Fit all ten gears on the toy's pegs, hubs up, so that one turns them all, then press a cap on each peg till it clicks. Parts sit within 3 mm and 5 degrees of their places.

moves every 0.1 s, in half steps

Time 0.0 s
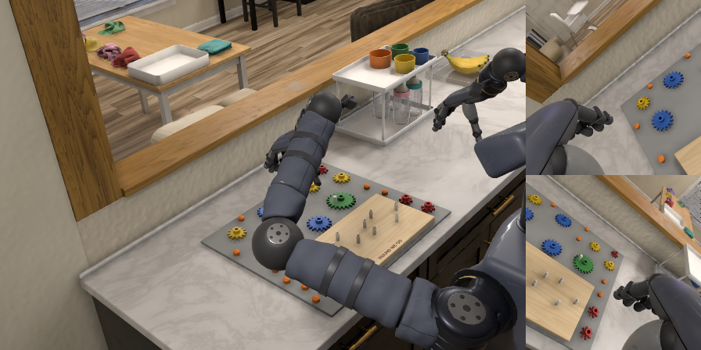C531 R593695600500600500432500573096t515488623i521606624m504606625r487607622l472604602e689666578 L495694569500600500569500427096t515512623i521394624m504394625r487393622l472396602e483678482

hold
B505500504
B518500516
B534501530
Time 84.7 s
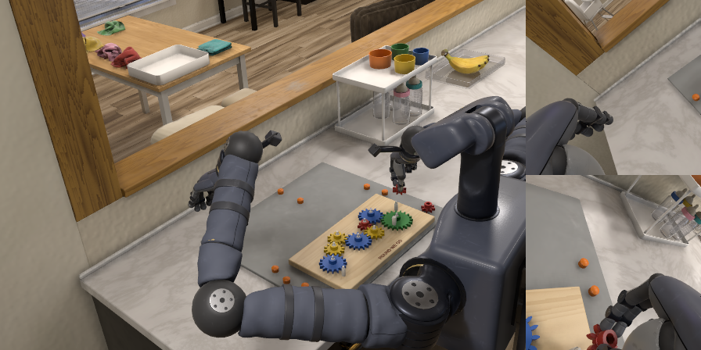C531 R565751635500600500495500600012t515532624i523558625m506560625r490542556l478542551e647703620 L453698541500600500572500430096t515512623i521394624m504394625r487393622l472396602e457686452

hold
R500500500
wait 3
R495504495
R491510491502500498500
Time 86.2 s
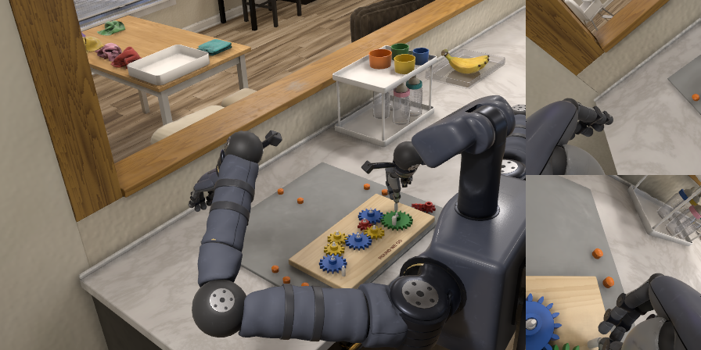C531 R562760632506600502494499600000t515540624i524555625m506553625r490540566l479539560e640705623 L453698541500600500572500430096t515512623i521394624m504394625r487393622l472396602e457686452

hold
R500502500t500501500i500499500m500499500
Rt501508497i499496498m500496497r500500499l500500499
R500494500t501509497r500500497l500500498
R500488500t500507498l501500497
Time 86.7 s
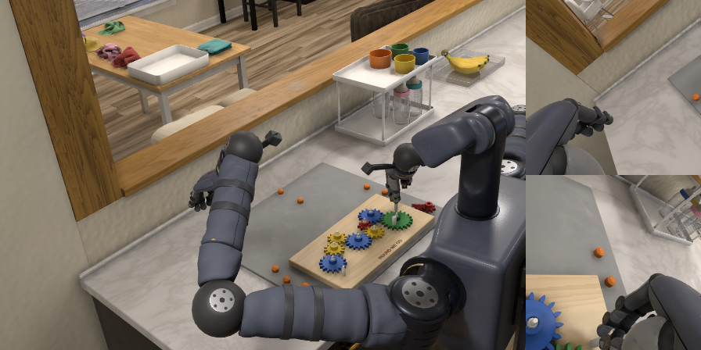C531 R562760632506600502494499600000t515542624i524551625m506550625r490540565l479539559e640705623 L453698541500600500572500430096t515512623i521394624m504394625r487393622l472396602e457686452

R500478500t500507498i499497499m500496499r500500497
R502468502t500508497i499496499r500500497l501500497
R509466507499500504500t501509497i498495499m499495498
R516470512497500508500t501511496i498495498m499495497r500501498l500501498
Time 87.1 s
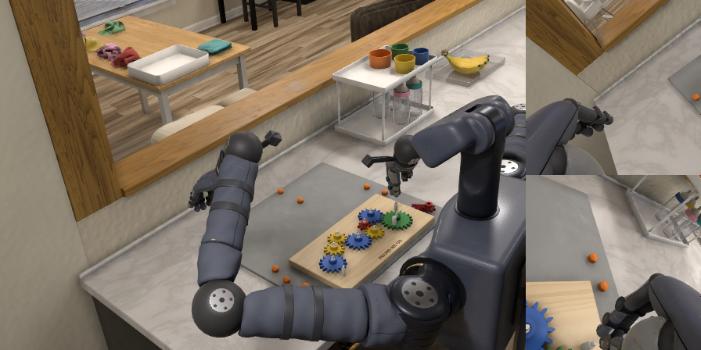C531 R562754632505600501494499600000t515543624i524551625m507550625r490540561l479539555e642704622 L453698541500600500572500430096t515512623i521394624m504394625r487393622l472396602e457686452

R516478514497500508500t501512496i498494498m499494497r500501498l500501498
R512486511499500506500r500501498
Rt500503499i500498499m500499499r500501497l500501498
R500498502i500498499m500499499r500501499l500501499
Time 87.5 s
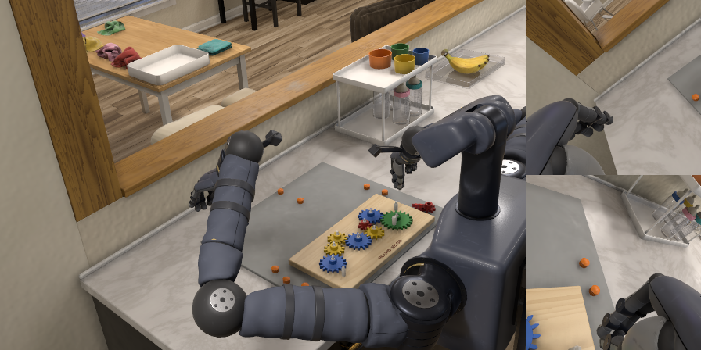C531 R565751635500600500494500600000t515543624i524551625m506550625r490541558l479540553e647703620 L453698541500600500572500430096t515512623i521394624m504394625r487393622l472396602e457686452

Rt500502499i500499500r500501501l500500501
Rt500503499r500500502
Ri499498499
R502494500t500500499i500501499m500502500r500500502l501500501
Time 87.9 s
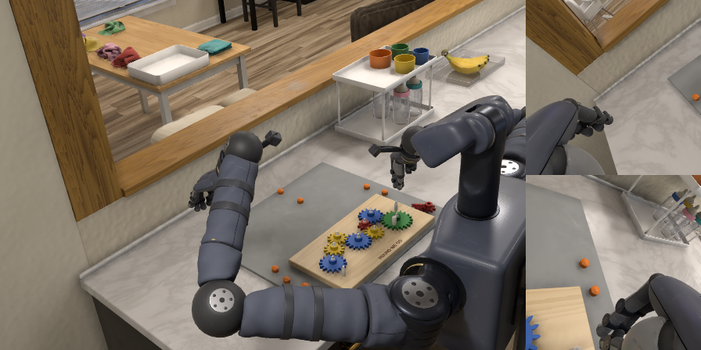C531 R565751635500600500494500600000t515542624i524551626m506550625r490541560l478540554e647703619 L453698541500600500572500430096t515512623i521394624m504394625r487393622l472396602e457686452

R502488500500502500500t500491500i500509500m500511501r500499503l500500502
R512484500500504500500t500483500i500513500m500514500r500499505l500500503
R526486499498508500500t500482500i500518500m500517500r500499505l500500503
R542496498498512500500t500488500r500500502
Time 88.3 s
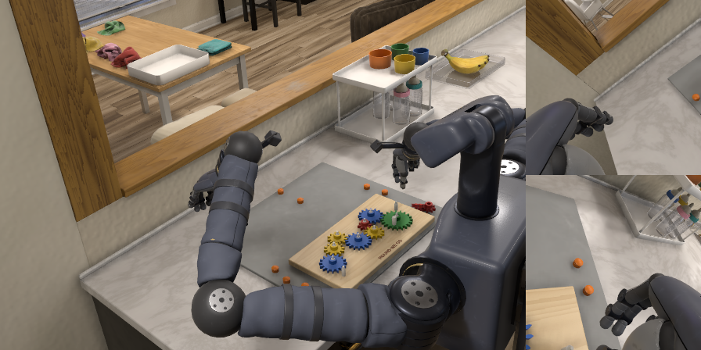C531 R567748635500600500497500600022t515528624i524564625m506565625r490540565l478540557e649702618 L453698541500600500572500430096t515512623i521394624m504394625r487393622l472396602e457686452

R554506499500514500500r500500501l500500502
R552514499500514500500
R544514500500512500500m500501500l500499501
R530510500l501499501
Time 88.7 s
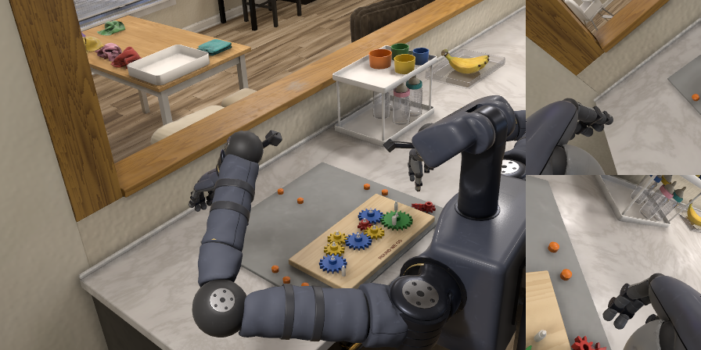C531 R578750635499600500507500600034t515522624i524571625m506571625r490540566l478540559e658702612 L453698541500600500572500430096t515512623i521394624m504394625r487393622l472396602e457686452

R520506499
R510504499500502498500
hold
R500500500500500500500
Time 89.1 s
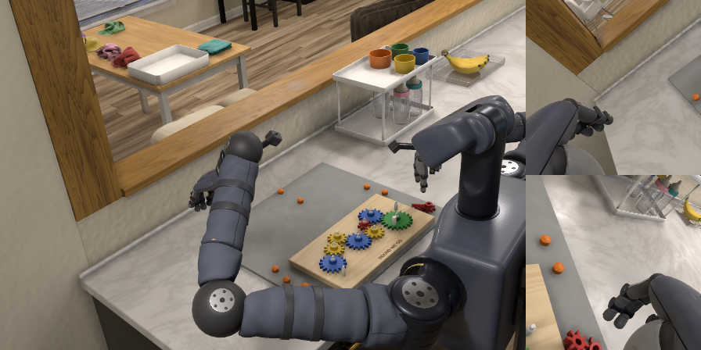C531 R581751634500600500508500600035t515522624i524572625m506571625r490540566l479539560e660701610 L453698541500600500572500430096t515512623i521394624m504394625r487393622l472396602e457686452

hold
hold
Rt500498501i500503501m500498499
Rt500490502i498512502m499487492
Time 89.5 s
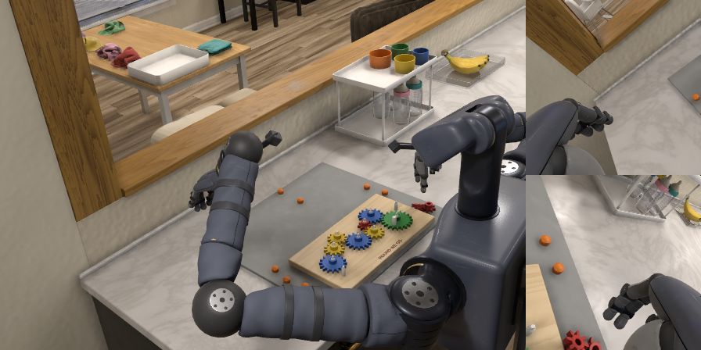C531 R581751634500600500508500600036t515520625i524574626m506570624r490540566l479539560e660701610 L453698541500600500572500430096t515512623i521394624m504394625r487393622l472396602e457686452

Rt500478501i496522501m499476475
Rt500472498i495528498m500478462
Rt500477497i494521497m501487465
Ri495511497m501496479
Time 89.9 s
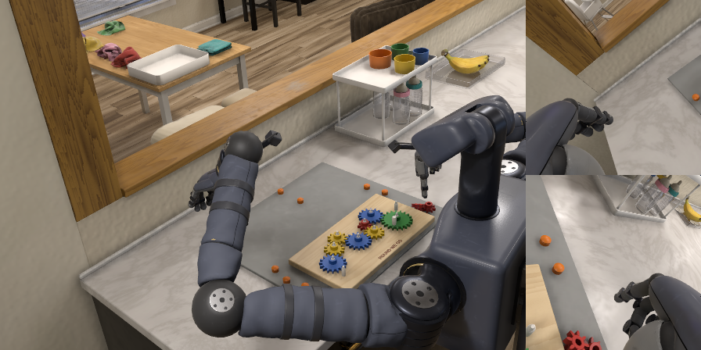C531 R581751634500600500508500600069t515491624i517605624m506544582r490540566l479539560e660701610 L453698541500600500572500430096t515512623i521394624m504394625r487393622l472396602e457686452

Rm500498492
Rm500500495
Rt500504501i499498501m500500496
R498504500499496496500t500515501i499490501
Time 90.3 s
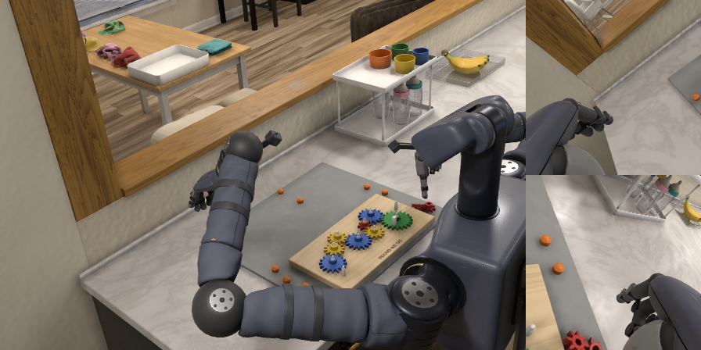C531 R581751634500600500508500600067t515491624i515603625m506543575r490540566l479539560e660701610 L453698541500600500572500430096t515512623i521394624m504394625r487393622l472396602e457686452

R494508501499488490500t500516501i500488501m500500499
R492512501498482482500t500512500i500487500
R492510501497478478500t500512500i500489500
R490510499495474476500t500507500i500488500
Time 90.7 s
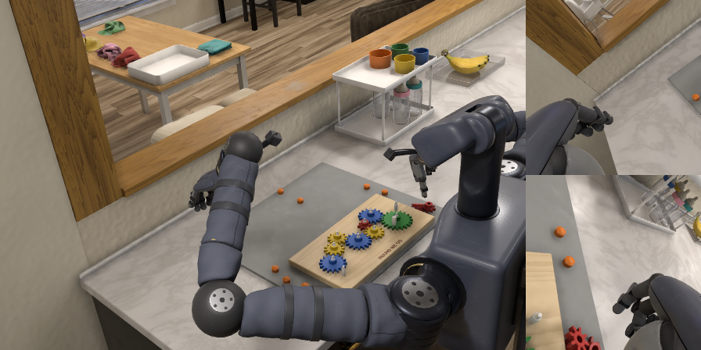C531 R580754635514599499494502600040t515509624i515585625m506543574r490540566l479539560e656702613 L453698541500600500572500430096t515512623i521394624m504394625r487393622l472396602e457686452

R492510499495474476500t500506500i500495500
R492510499497474476500t500504500i500495500
R492510499497474476500
R492510499497474476500t500501500
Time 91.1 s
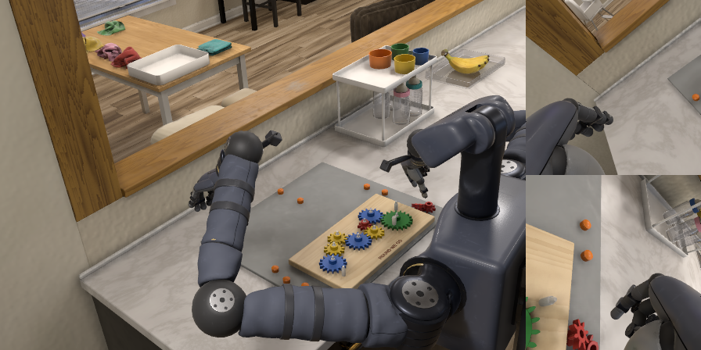C531 R578756634531595500476508597032t515514624i515579625m506543574r490540566l479539560e651703617 L453698541500600500572500430096t515512623i521394624m504394625r487393622l472396602e457686452

R492510499497474476500t501505499i501493499m500500498r500500499l500500499
R492512499497474478500t500499500i500499500m500501500r500500501l500500499
R494512499495474478500t499500500i500501500l500499500
R494510499495474476500t500499500m500500501r500500501l500500501
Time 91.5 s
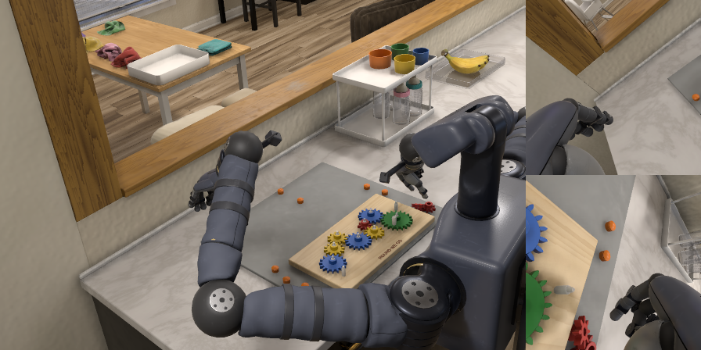C531 R578758635546589505459517590031t515515624i515577625m506544574r490540566l479539559e646704620 L453698541500600500572500430096t515512623i521394624m504394625r487393622l472396602e457686452

R494510499497474476500
R492512497497474476500
R492512497497474476500
R494512499497478480500
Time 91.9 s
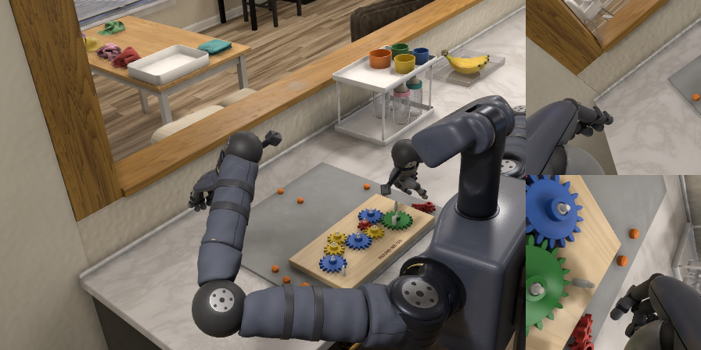C531 R576760635560579513447527580030t515516624i515578625m506544574r490540567l479539560e640705623 L453698541500600500572500430096t515512623i521394624m504394625r487393622l472396602e457686452

R494512499498484486500
R496508499499490492500
R498504498499496496500
hold
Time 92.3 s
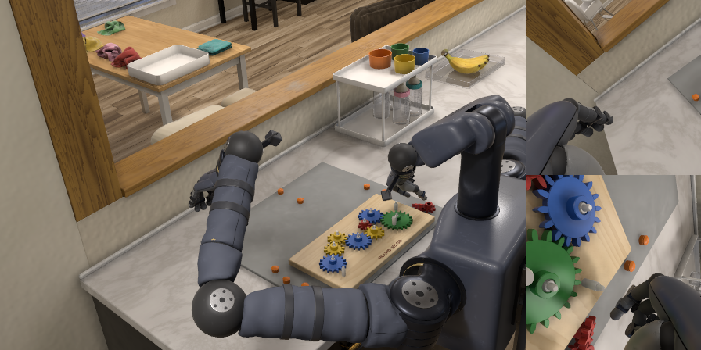C531 R576761634563576516444531577030t515516624i515578625m506544574r490540567l479539560e638706624 L453698541500600500572500430096t515512623i521394624m504394625r487393622l472396602e457686452

hold
R504510501
R506522501
R506528501
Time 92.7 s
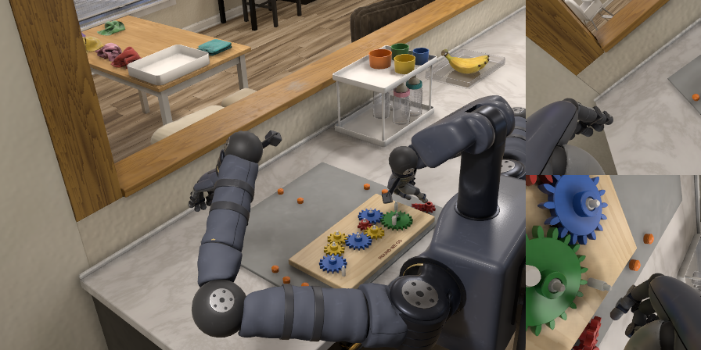C531 R577764635563576516444531577030t515516624i515578625m506544574r490540567l479539560e638707624 L453698541500600500572500430096t515512623i521394624m504394625r487393622l472396602e457686452

R506528501
R506524501
R504518501
R502510502
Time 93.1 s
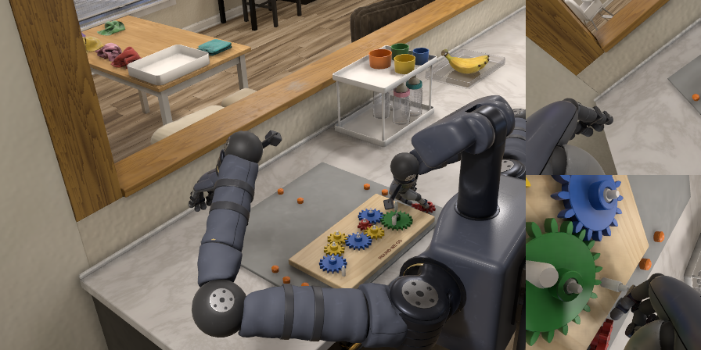C531 R578769635563576516444531577030t515516624i515578625m506544574r490540567l479539560e639708624 L453698541500600500572500430096t515512623i521394624m504394625r487393622l472396602e457686452

R502506500
hold
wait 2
Rt500505500i500495500
hold
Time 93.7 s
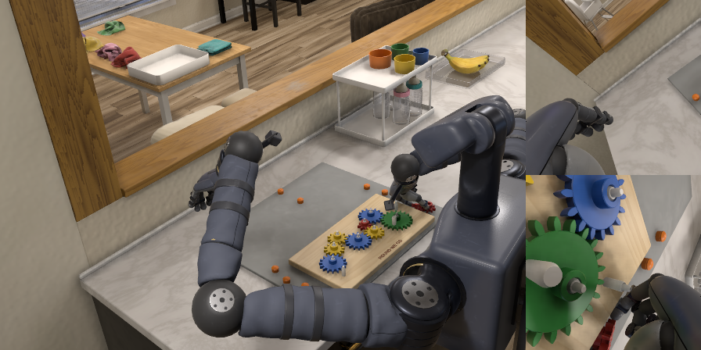C531 R578770635563576516444531577029t515516624i515577625m506544574r490540567l479539560e639708624 L453698541500600500572500430096t515512623i521394624m504394625r487393622l472396602e457686452

Rt500505500i500495500
Rt500504500i500495500
hold
Rt500503500i500495500
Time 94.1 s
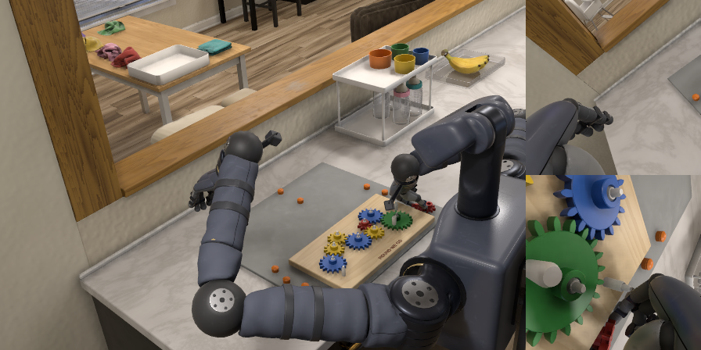C531 R578770635563576516444531577020t515522624i515571625m506543574r490540567l479539560e639708624 L453698541500600500572500430096t515512623i521394624m504394625r487393622l472396602e457686452

Rt500503500i500495500
Rt500503500i500495500
Rt500499500i500499500
Rt500504499i500496499m500500499r500500498l500500499
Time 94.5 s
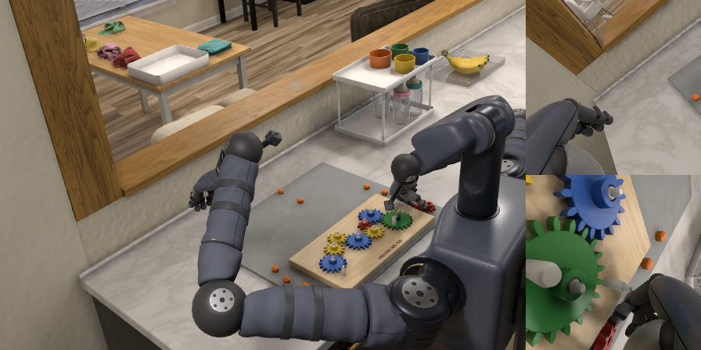C531 R578770635563576516444531577017t515523624i515567626m506543574r490540567l479539560e639708624 L453698541500600500572500430096t515512623i521394624m504394625r487393622l472396602e457686452

Rm500500497r500500497l500500497
Rt500505499i500495499r500500497
Rm500500497r500500497l501500497
Rm500500497
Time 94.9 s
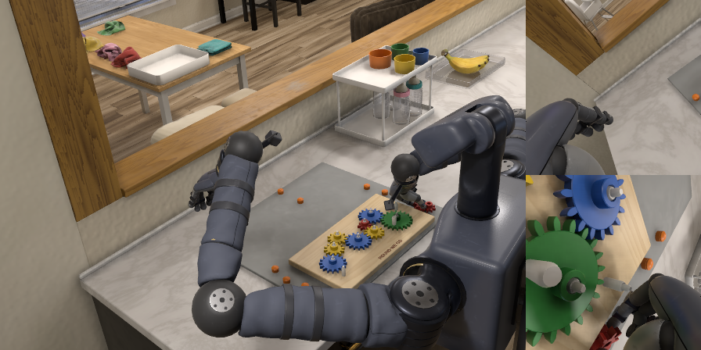C531 R578770635563576516444531577011t515527623i515563625m506543571r490540563l479539557e639708624 L453698541500600500572500430096t515512623i521394624m504394625r487393622l472396602e457686452

Rr500501498l500501498
Ri500499500m500500498
Ri500499500
Rt500502501i500498500
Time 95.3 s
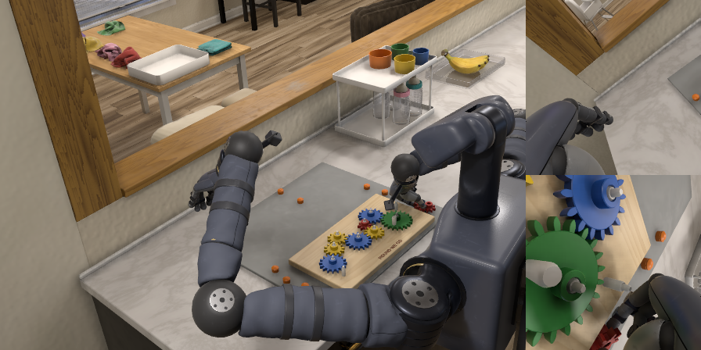C531 R578770635563576516444531577010t515528623i516562625m506544568r490541561l479540555e639708624 L453698541500600500572500430096t515512623i521394624m504394625r487393622l472396602e457686452

Rt500502500
Rt500503500
R498496500t501503500i500497500
R498492502
